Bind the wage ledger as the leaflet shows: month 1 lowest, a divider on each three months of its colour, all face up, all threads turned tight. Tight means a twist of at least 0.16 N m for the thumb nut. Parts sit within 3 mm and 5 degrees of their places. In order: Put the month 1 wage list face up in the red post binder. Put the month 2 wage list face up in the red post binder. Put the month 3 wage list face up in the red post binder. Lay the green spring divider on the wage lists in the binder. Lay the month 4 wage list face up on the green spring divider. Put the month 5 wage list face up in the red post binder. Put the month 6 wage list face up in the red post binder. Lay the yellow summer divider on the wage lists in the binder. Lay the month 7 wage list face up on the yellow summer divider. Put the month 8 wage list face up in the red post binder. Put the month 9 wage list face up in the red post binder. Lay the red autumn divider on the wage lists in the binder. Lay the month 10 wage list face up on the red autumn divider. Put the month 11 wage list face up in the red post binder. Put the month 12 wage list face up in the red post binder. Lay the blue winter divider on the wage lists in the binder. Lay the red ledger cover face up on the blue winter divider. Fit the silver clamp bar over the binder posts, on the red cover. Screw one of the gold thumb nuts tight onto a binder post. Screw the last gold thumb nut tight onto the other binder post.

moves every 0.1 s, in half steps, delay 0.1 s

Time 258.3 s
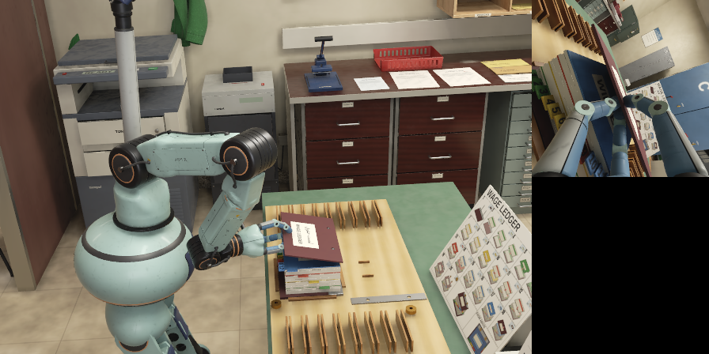C526 R501726627588513546545445429000t500495645i508507646m494502646e481641577

hold
hold
hold
Rt500511494i486490491m514492490
R501500498t500499500i499500500m501500500
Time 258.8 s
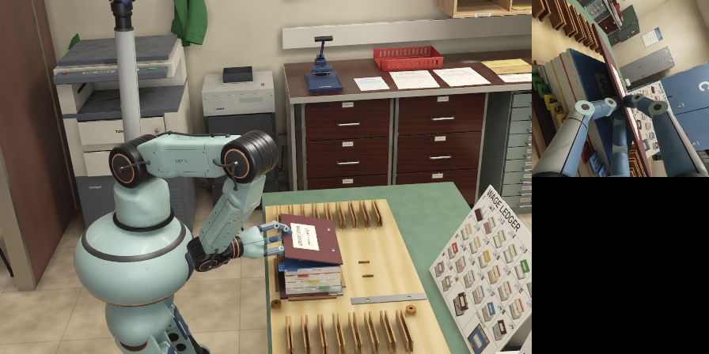C526 R501726628588513546545445429000t500495645i508507646m494502646e481642577

Rt500498500i502501500m498501500
R500500500500502500500t500496500i503502500m497502500
Rt500497499i504501499m497502499
hold
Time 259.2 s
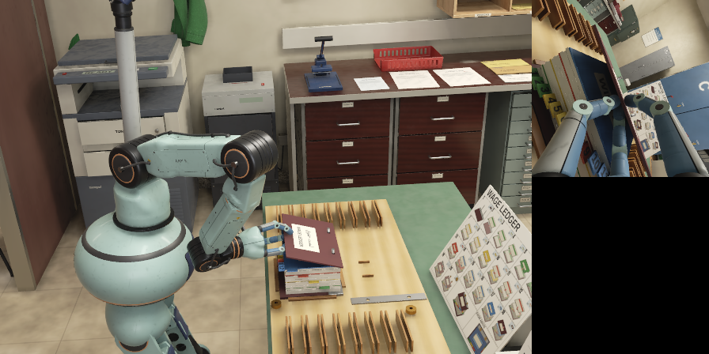C526 R501726627588513545545445429007t500490645i511509646m490503646e481642577

Ri501500500m498502500
R496500500t500496500i501500500m495505500
R484500500500498500500t500495501i501499500m495506500
R475502499500496500500t500491501i505501500m492508500
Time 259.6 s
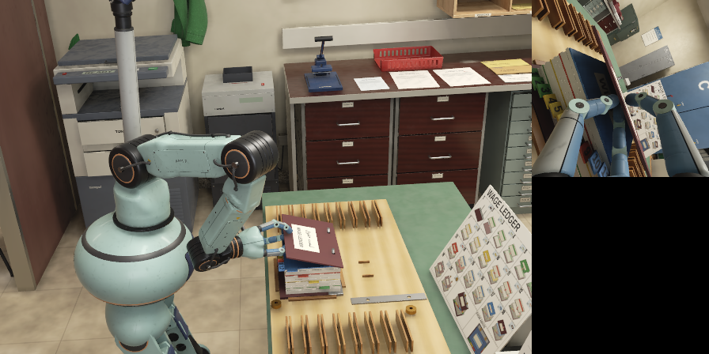C526 R500726627588513545545445429012t500488645i513510646m487505646e480643576

R470504499500490500500t500493501m493507500
R471504497500484500500m494506501
R471504497500478500500t500498501
R474494497500476500500m499502501
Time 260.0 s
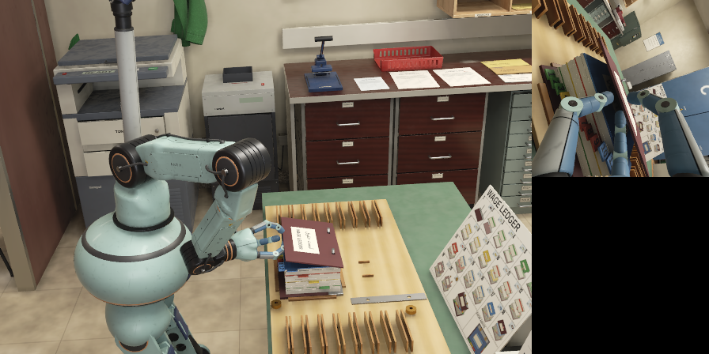C526 R494727627584513553551446433027t500480646i517511646m479513646e473643567

R480470498500480500500m501501500
R496444500500488500500m503500500
R518430501500494500500m504497500
R533434503
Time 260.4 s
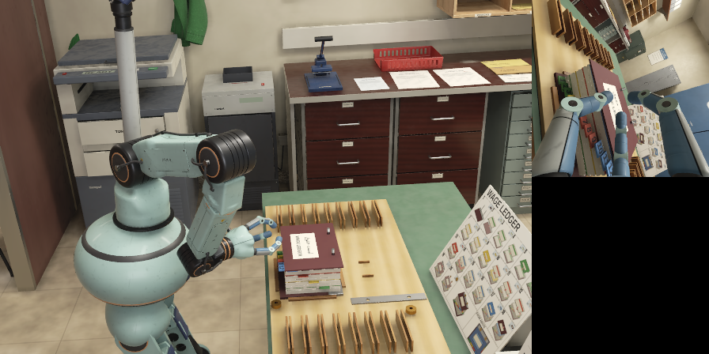C526 R491719627577513562558446439028t500479647i517511646m479514647e468628569

R532450500m502497500
R523468500
R510484499
R503496499
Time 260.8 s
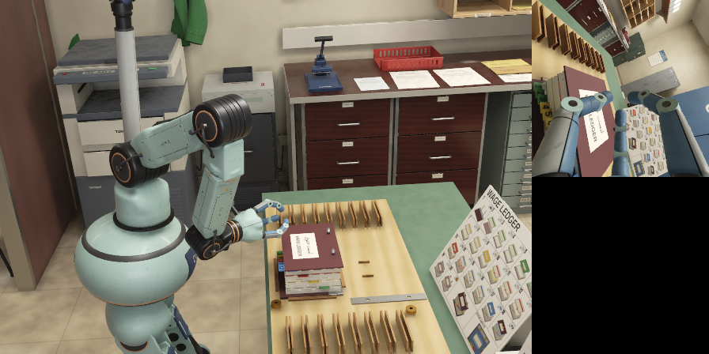C526 R497709628576513563559446440025t500479647i517511646m482511647e468617576

hold
hold
B503499499
B512497497
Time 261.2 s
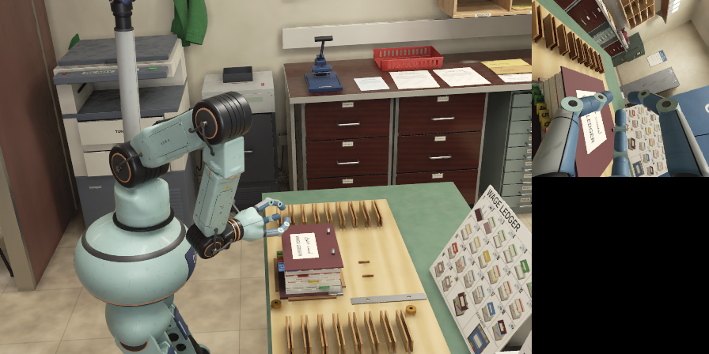C526 R497709627577513563558446440025t500479647i517511646m482511647e468617576

B522495495
B525495495
B518496496
hold
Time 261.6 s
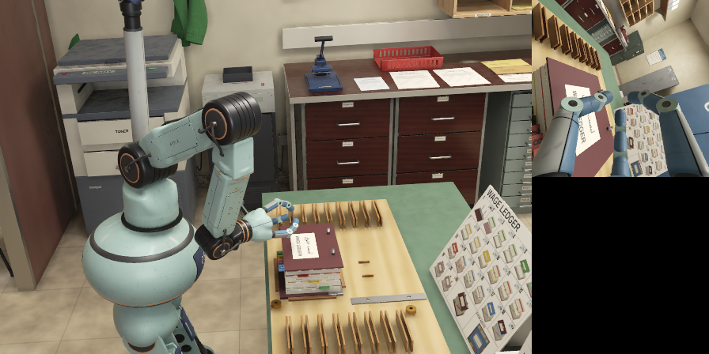C526 R506709624577513562558446439025t500479647i517511646m482511647e476617573

hold
hold
hold
hold
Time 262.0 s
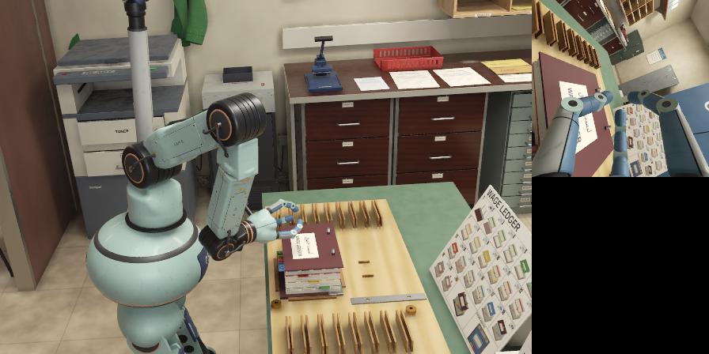C526 R506709624578513562557445439025t500479647i517511646m482511647e476617573

hold
hold
hold
hold
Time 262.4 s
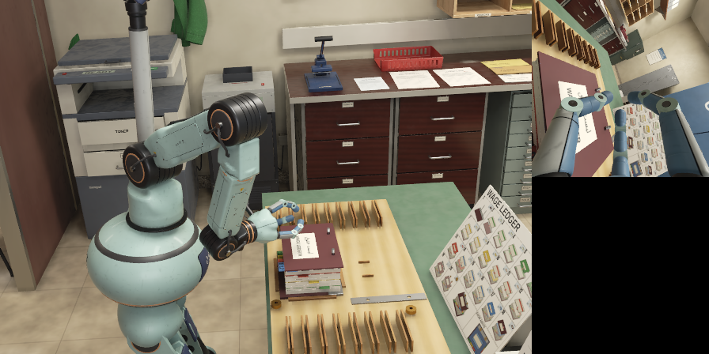C526 R506709624578513562558446439025t500479647i517511646m482511647e476617573

hold
Rt500496501i504501502m497502501
Rt500480505i517509505m483509505
Rt500462505i535520505m464520504
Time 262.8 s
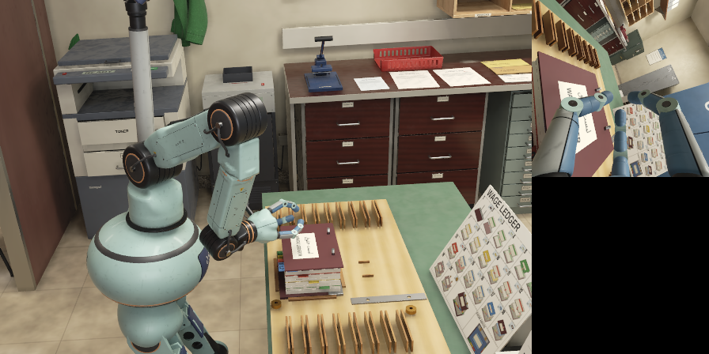C526 R506709624578513562558446439029t500477647i519511647m481511647e476617573

Rt500448500i545526500m457524500
Rt500459496i539523495m461523495
Rt500475494
Rt500488496
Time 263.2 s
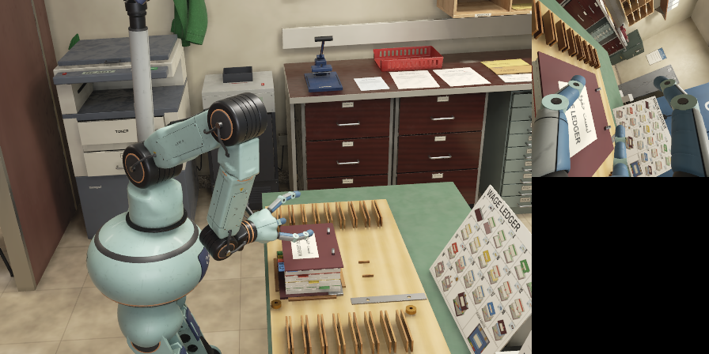C526 R506709624578513562558446439132t500425649i564537649m436537649e476617573

hold
Ri502501500
hold
Rt500502500i499499500m501499500
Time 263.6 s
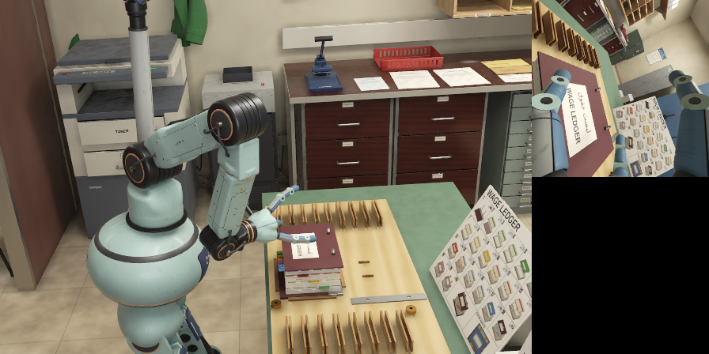C526 R506709624578513562558446439142t500417646i571541646m429541647e476617573

R510502494496500502500t500514500i489494500m510494500
R526506487489502503500i490494500
R541510482481502505500t500512500i490494500m510494500
R554510478474504508500t500507500i491494500m509495500
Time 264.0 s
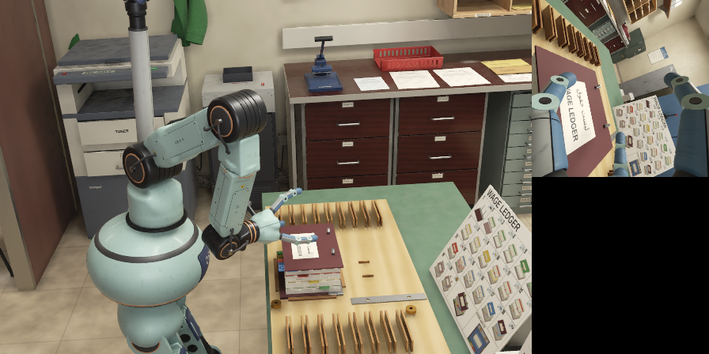C526 R510710622578517560558443442126t500429647i561536647m438536647e476613577

R559508479471508511500t500506500i490494500m510494500
R554506483470510512500t500505500i490494500m510495500
R547502486467510513500t500505500i490495500m509495500
R544498488467512513500t500506500i490494500m510494500
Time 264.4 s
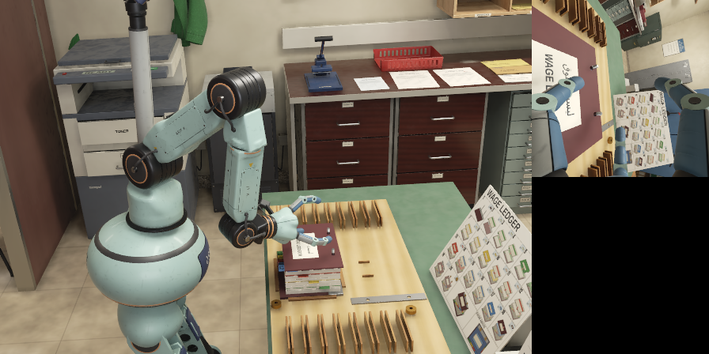C526 R522713618578536551560436452104t500437647i551529647m449530647e475602590

R541496489469514514500t500508500i490494500m510494500
R539496493468514516500t500509500i490494498m510494499
R536496493468512516500t500509500i490494493m510494494
R534498494469512517500t500509500i490494489m510494490
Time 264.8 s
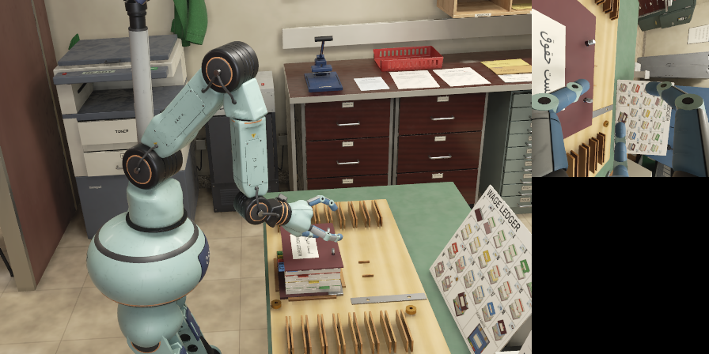C526 R531713615577554533563432463081t500446647i539522646m460523646e471592604

R534500494469512517500t500508500i489494488m511494487
R534502494468510519500t500512494i491495492m510494491
R534504494471508522500t500512491i496498496m504498495
R536504491473508523500t500512488i497498498m503498498
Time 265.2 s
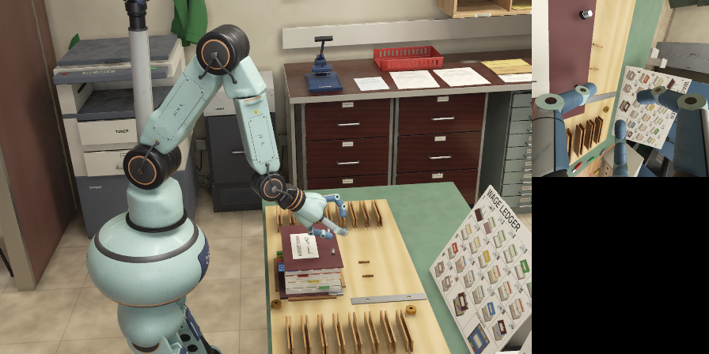C526 R538714613571569513570434474052t500458644i526515634m473515634e468587615

R535506488476506525500t500511491i499499499
R536506486477504528500t500508499i493496497m507496497
R535506483479500532500t500497504i499500500m501499500
R534504481481498533500t500498499
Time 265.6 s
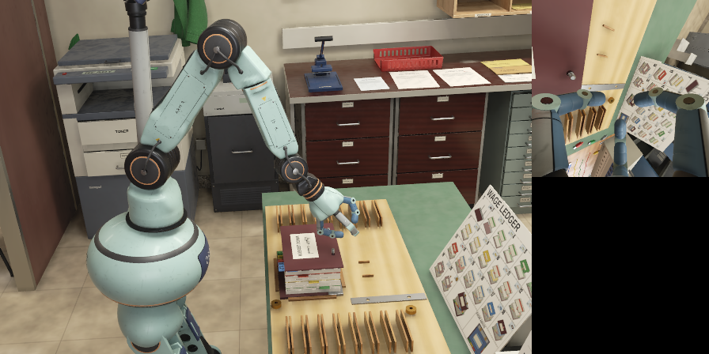C526 R546716609553585496583447484038t500470637i522513631m478513631e470587620

R534504473484498532500t500500496
R534504473487498534500t500504495
R535504472491496536500t500502499i500499500m501500500
R533504471493494535500t500504498i492495496m508496496
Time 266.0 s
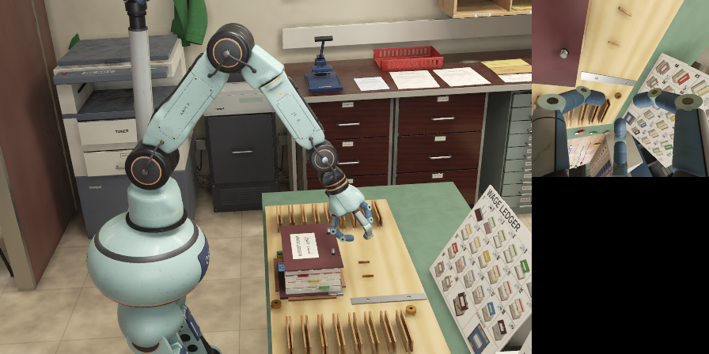C526 R553717604531594488594468490040t500471633i524514632m476514633e476593620

R532506470499494534500t500501500i501500500m500501500
R530508469503494534500i501501501
R528512468508492535500m496502502
R525516466510492534500
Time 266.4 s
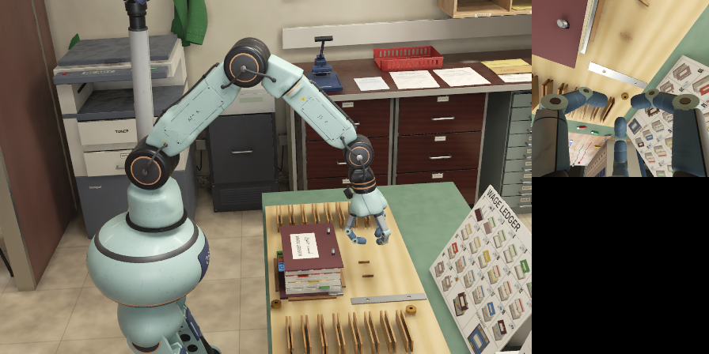C526 R558718598509599490599490495038t500472633i523513632m477514632e487604616

R521528468512492530500
R516544472513492526500
R509548480509494517500
R504544493
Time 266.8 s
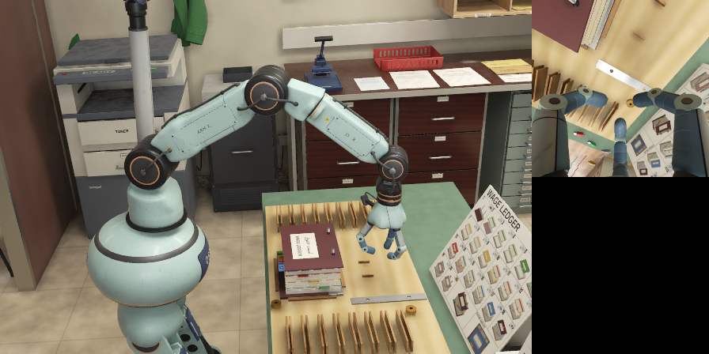C526 R561725592488599499599512501039t500472633i524514633m476514632e497620610

R500528500
hold
R500502500
hold
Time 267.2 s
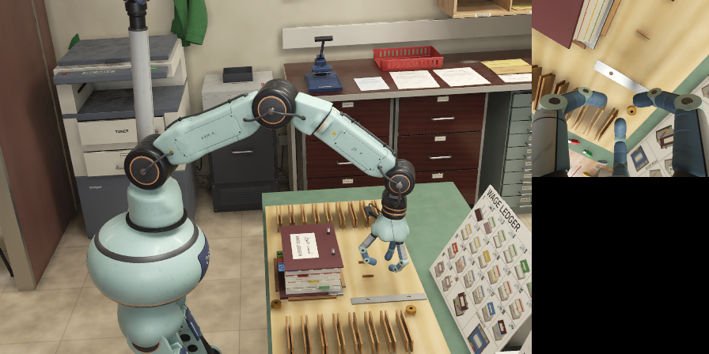C526 R562730592487599500599513501039t500472633i524514633m476514632e498622609

hold
R496508500
R493524500499500502500e496526500
R493542500e492554502
R491554499e487572502
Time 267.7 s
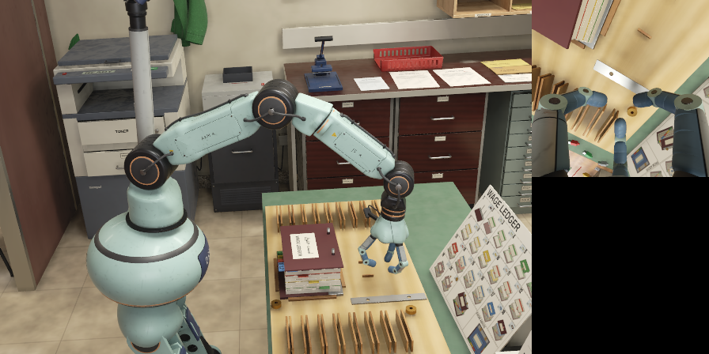C526 R561737592485599499599515501039t500472633i524514633m476514632e498628610

R498546499501500498500e490570501
R507540500e492560502
R511534502e492550502
R506534501e492550502
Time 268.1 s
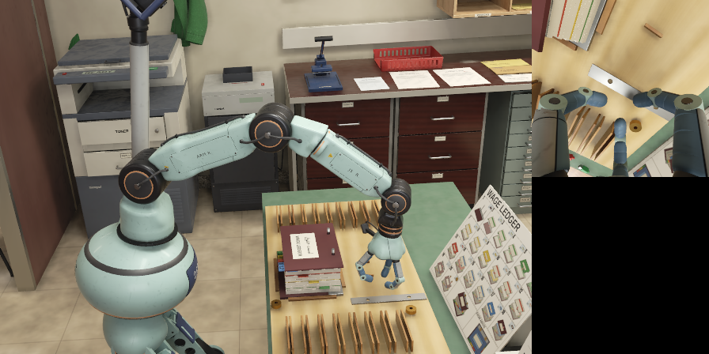C526 R561746592486599500599514501039t500472633i524514633m476514632e496642610

R504530500499500497500e492546502
R504518500e492538502
R504506500
hold
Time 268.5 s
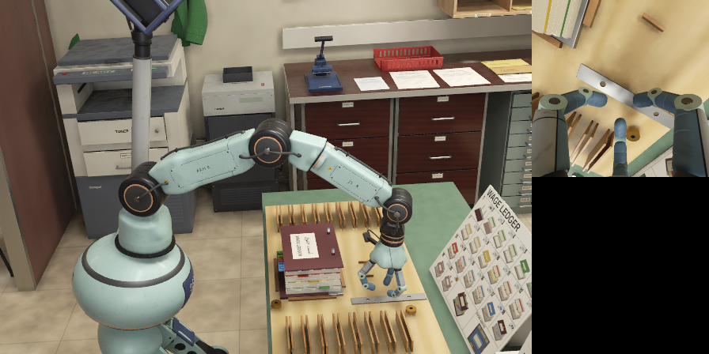C526 R561750592487599500599513501039t500472633i524514633m476514632e494650610

hold
hold
hold
hold
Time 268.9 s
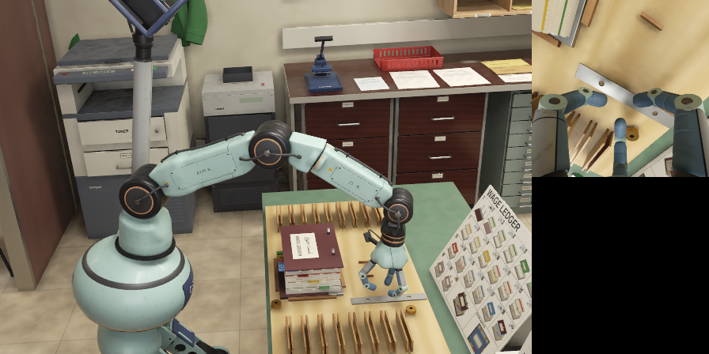C526 R562750592487599500599513501039t500472633i524514633m476514632e494649610

R500508500
R500512500
R499512502
R499512502
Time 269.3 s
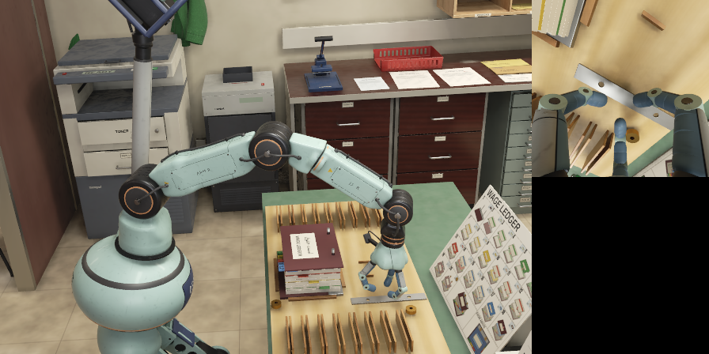C526 R562752592487599500599513501039t500472633i524514633m476514632e494650610

R499514502500498500500
R500514500
R500512500
R500510500
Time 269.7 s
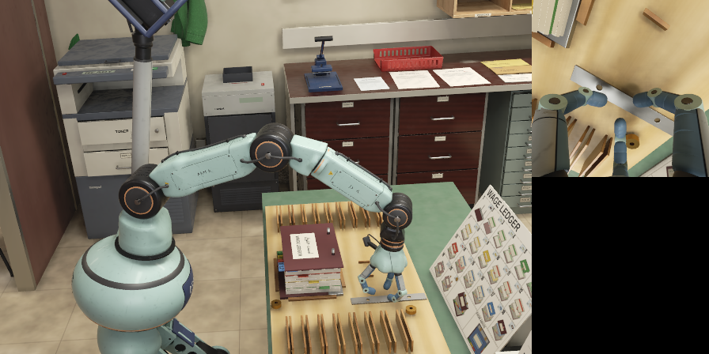C526 R561754592487599499599513502039t500472633i524514633m476514632e495652610

R499512502
R499512502
R500512500
R500512500
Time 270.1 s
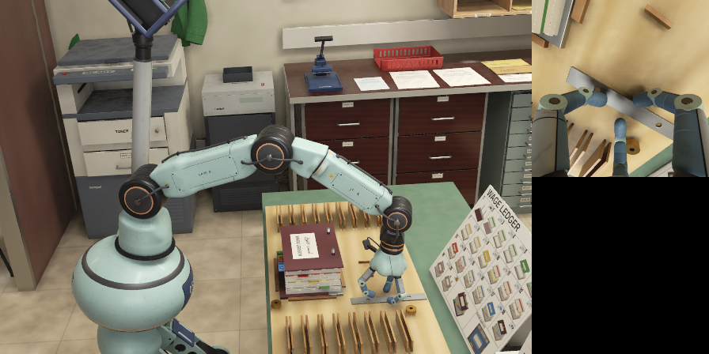C526 R561757592487599499599513502039t500472633i524514633m476514632e495653610

R500512500
R500512500
R500500500
Ri501501501
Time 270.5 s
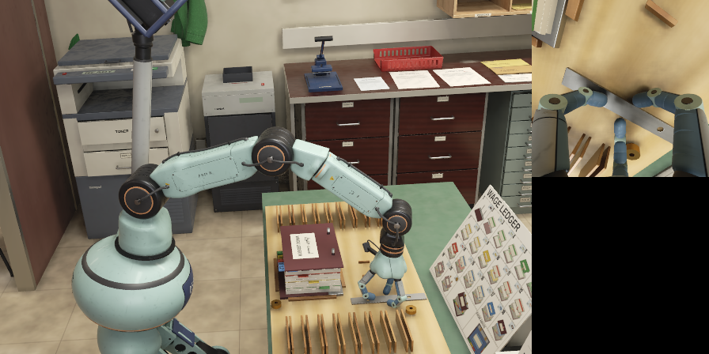C526 R561758592487599499599513502039t500472633i523513632m476513632e496654610

hold
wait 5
R500502500t500503500i498499500m502499500
Rt500506500i496497500m504498500
Rm504498500
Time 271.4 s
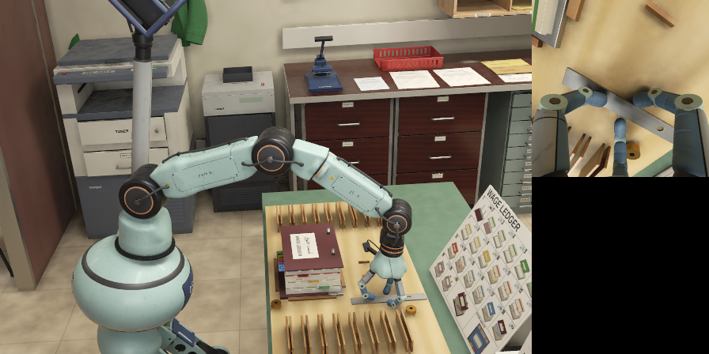C526 R561758592487599499599513502038t500473633i523514633m477513633e496654610

Rt500504500i496497500m504498500
R500502500t500503500i496498500m504498500
Ri496498500m504498500
Rt500503500i499500500m500501500
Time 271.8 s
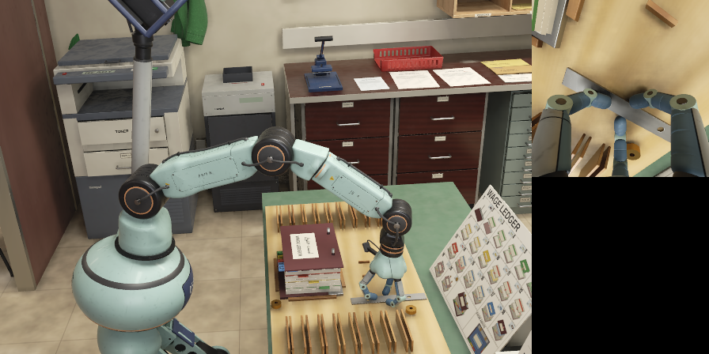C526 R561758592487599499599513502028t500478633i519511633m480511633e496654610

R500504500t500499500i498499499m502499499
R500504500502500501500t500502498i494497496m506497496
Rt500504497i490495494m511494494
Rt500506496i488494493m512494493
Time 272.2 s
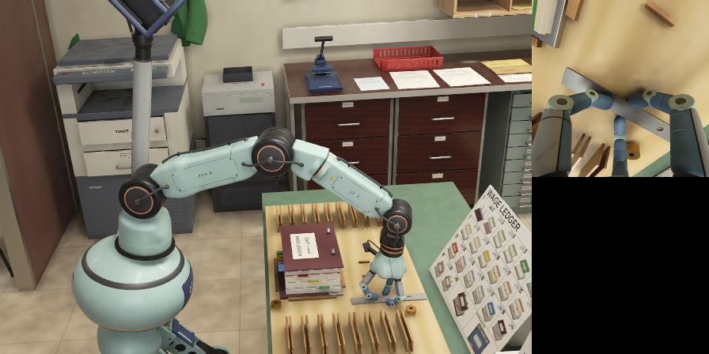C526 R562758592487599500599513502025t500481631i519509632m480510632e496654610

R497502501
Rt500502499
R500500500
hold
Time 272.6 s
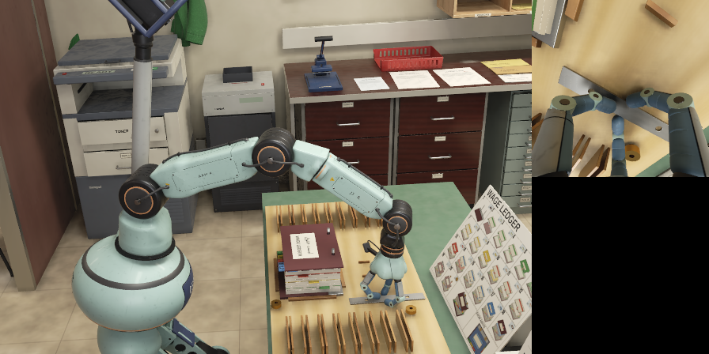C526 R561759592487599500599513502021t500485629i519506632m480507632e496654610

hold
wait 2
R500482500
R500462500500496500500t500499500i489499494m511498494
R500446500501484498500
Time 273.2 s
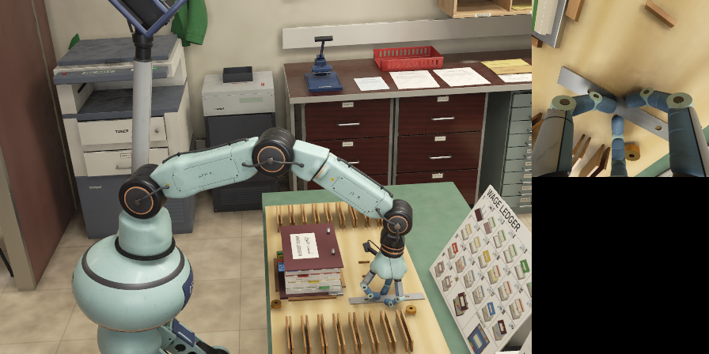C526 R562756592487599500599513503021t500485629i519506632m480507632e495652610

R500442500501474498500
R500436500501468498500
R499434502501464498500m512498494
R496436502501464498500t500501500i488498494
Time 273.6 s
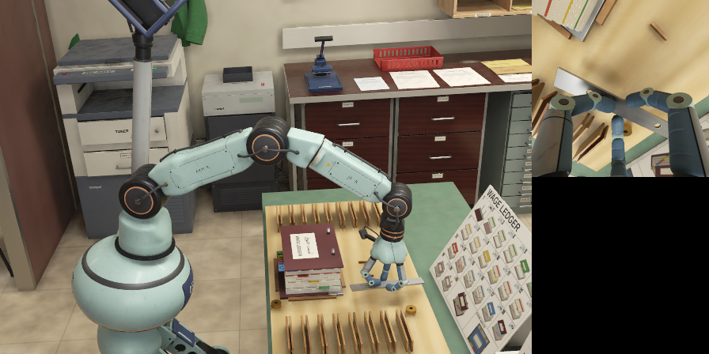C526 R562743592488599498597512523022t500484629i519506632m480507632e491643611

R493442508501464498500
R487450514499462497500
R482458519499462497500
R476466525500462500500t500499500i489499494m511498494
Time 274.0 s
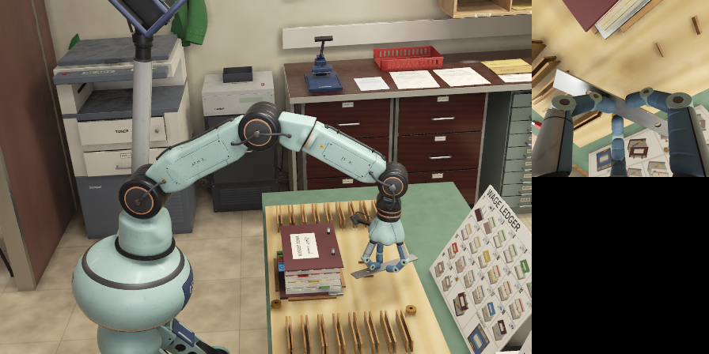C526 R560732594491600496587510549021t500485629i519505632m480507632e486634614

R474474529500464500500
R472480532500464500500i490500495m510499495
R469484533500464500500
R469490533498464499500m511498494
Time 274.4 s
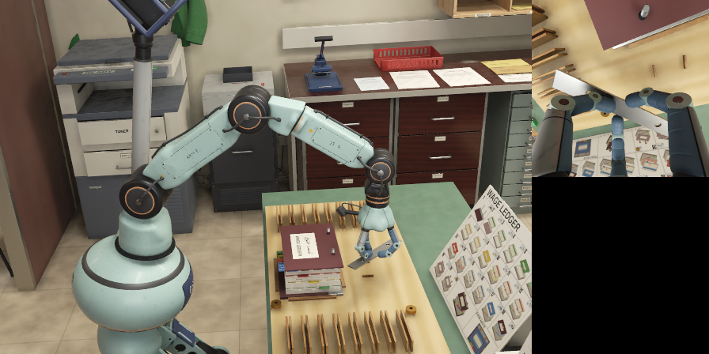C526 R554726601493600494570509571021t500484629i519505632m480507632e480625618

R469494533498462499500i489499494
R468496535499462502500
R467496536499464502500
R465498540497464501500m512498494
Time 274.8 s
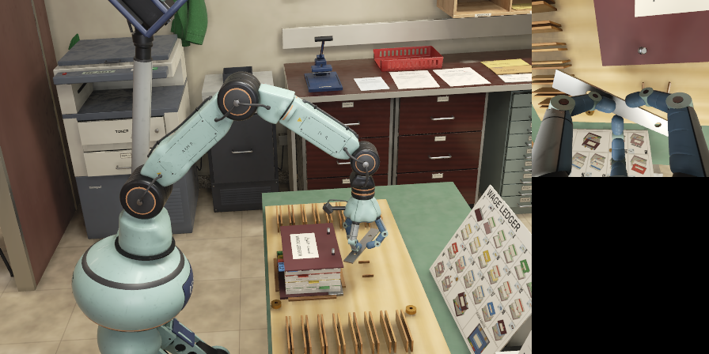C526 R546725609496600491544510589021t500484629i519505632m480507632e474618623

R462498541497464501500
R460498544499462502500
R459500546499464502500
R458500545497466501500
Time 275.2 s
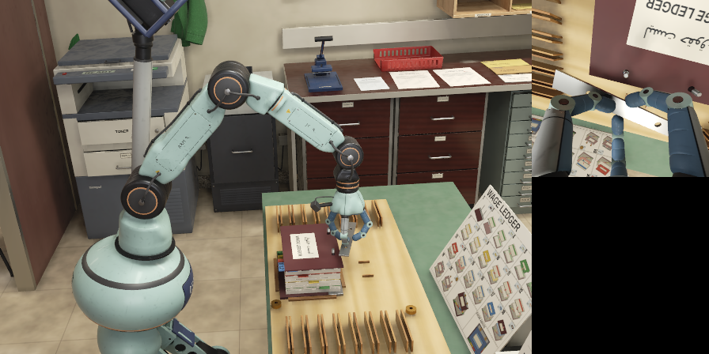C526 R539725617498599489521511597021t500484629i519505632m480507632e468612627

R459502543497470501500
R470508531499478502500
R483512518501486503500
R494510506
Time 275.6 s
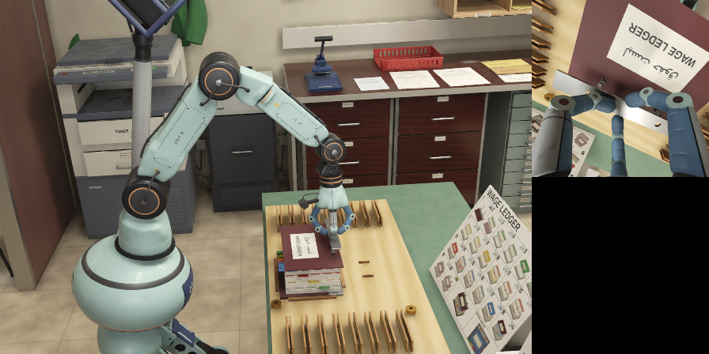C526 R531726625500599487501513599021t500484629i519505632m480507632e464609630

Rm511498494
R500498500500500500500
hold
R500500500501500498500
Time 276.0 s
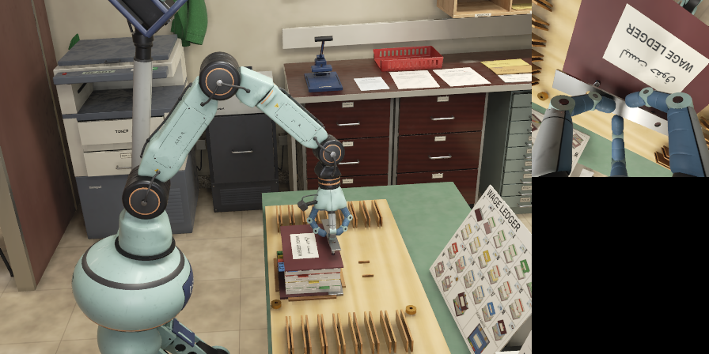C526 R531727625500599487499513599021t500484629i519505632m480507632e464609630

R501504498505502499500
R499506497513504498500
R500506496515504497500
R500508496513504498500
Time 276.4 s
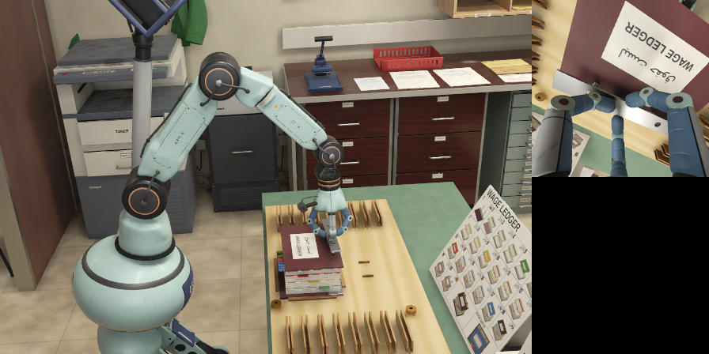C526 R531729625501600495502505600021t500484629i519505632m480507632e464609628

R501510498
R500510500
R500510500
R500510500
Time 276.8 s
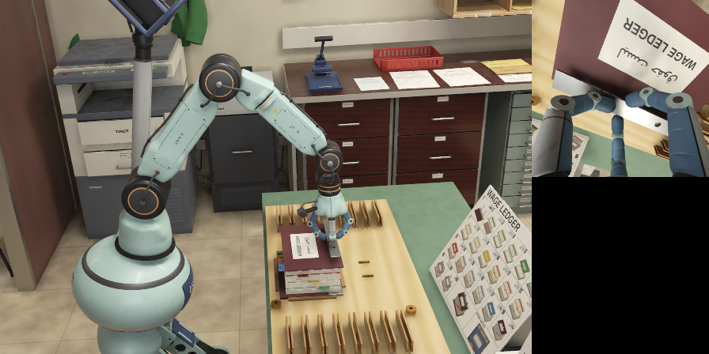C526 R531731625501600497503503600021t500484629i519505632m480507632e465610627

R500510500
R500510500m512498494
R500508500496500500500
R500500500500500500500
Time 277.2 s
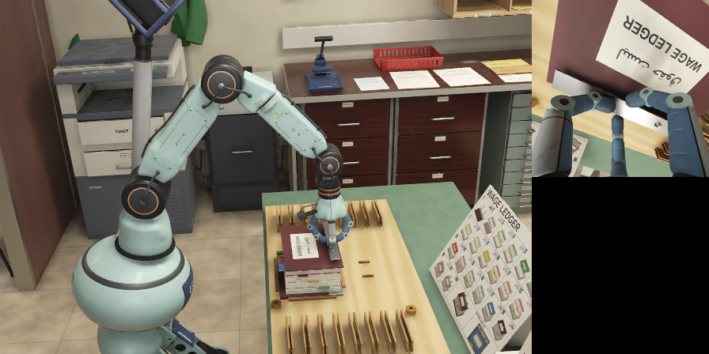C526 R531733625501600496503504600021t500485628i519505632m480507632e466611628

hold
hold
hold
hold
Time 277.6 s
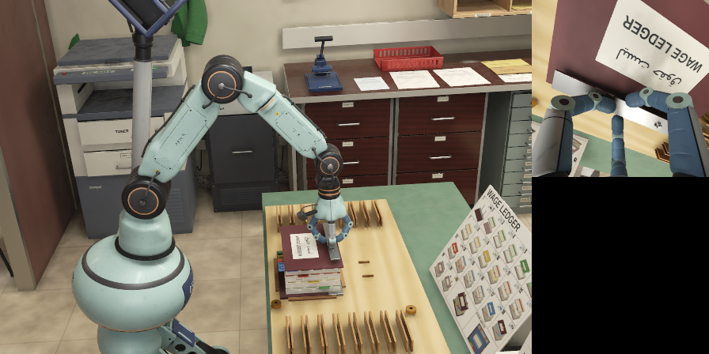C526 R531733625501600497503503600021t500485628i519505632m480507632e466611627

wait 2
R500504500m511498494
hold
R500506500t500499501i490498494m510497494
R500506500500500500500t500497502i493499496m508499496
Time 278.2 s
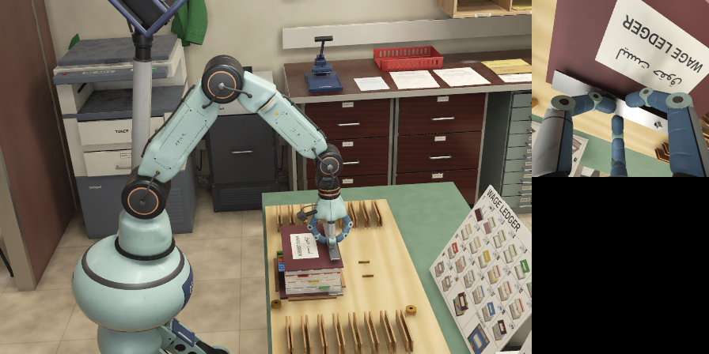C526 R531733625501600497503503600021t500485628i519505632m480507632e466611627

R500506500497500501500t500493504i499503499m502502499
R500504500497500501500t500491505i502507501m498504501
R501504498497500501500t500489505i504506501m497505501
R499502497t500489505i503506501m497506501
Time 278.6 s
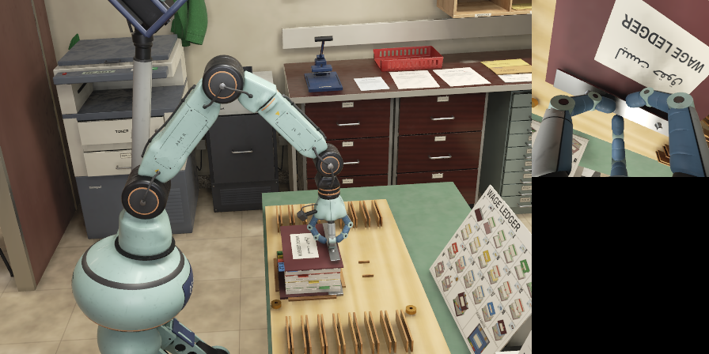C526 R531733625501600494503506600024t500483629i520509632m480509632e467611628

R500500496497500501500t500486504i503504500m497504500
R500486496t500485505i502503500
R501472494t500485504
R511468485503496499500t500497500
